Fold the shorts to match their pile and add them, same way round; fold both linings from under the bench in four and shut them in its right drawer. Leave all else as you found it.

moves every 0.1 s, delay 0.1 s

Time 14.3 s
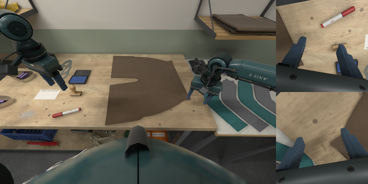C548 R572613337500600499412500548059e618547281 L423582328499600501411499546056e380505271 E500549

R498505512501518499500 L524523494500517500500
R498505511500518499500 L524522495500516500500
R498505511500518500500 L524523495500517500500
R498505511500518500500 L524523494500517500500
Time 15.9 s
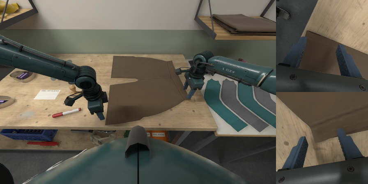C548 R568621356500600500496500600056e606553293 L457615319500600501474499597056e401514298 E500549

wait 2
L499499501
L497498501
L495497502
L492495503501501500500e497493495
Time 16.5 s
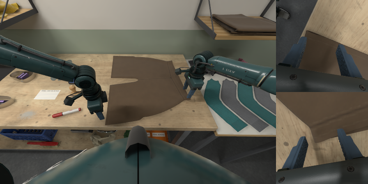C548 R568621356500600500496500600056e606552293 L456615319500600501474499596056e400514297 E500549

L489492504502501501500e496489493
L487490504503500501500e494488491
L485489505503500500500e492487488
L483487505503501500500e491486486
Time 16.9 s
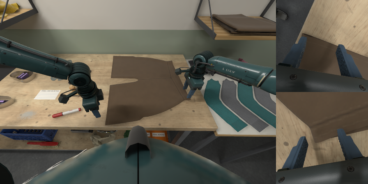C548 R568621356500600500496500600056e606553293 L451611321500600504474496597056e397509293 E500549

L481485505503501500500e490485484
R500500500 L480483505504500500500e489485481
L480482504504500499500e488485478
L480481502504501499500e487485476
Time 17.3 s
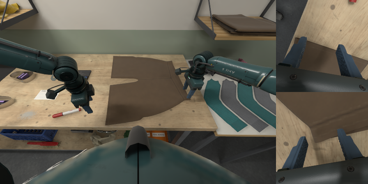C548 R568621356500600500496500600056e606553293 L443604324500600510475491596056e392502285 E500549

L480480502505501498500e487485474
L481480500505500497500e487487472
L482480499505501497500e486489469
L484480498506501496500e485492467
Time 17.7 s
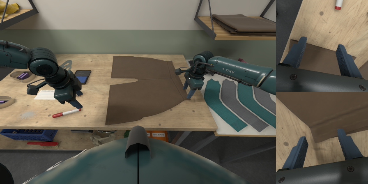C548 R568621356500600500496500600056e606553293 L435597324503599516475485596056e387498276 E500549

L486480497506501495500e485494466
L488481496507501494500e485498465
L489483495507500494500e484503465
L488485495506499493500e483508465
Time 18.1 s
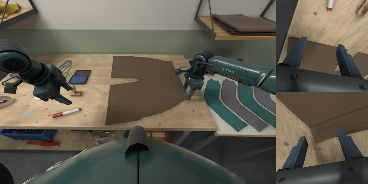C548 R568621356500600500496500600056e606552293 L428587323512596527475477594056e379496257 E500549

L487489495505497493500e482515466
L486494494504494492500e482523468
L486500494501491491500e481529471
L487507494499490491500e482536476
